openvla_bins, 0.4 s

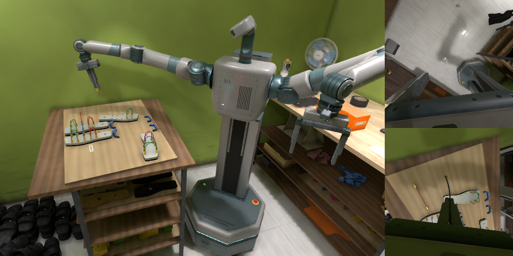R -619 -271 1613, 18 86 48, 98 -11 -15, 3. L 427 95 892, -4 86 51, -91 -25 34, 128. Base. Camera 833, 4 -86 -51

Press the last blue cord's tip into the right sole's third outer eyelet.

153 137 114 160 89 101 0 128 128 128 128 128 128 255 128 128 128
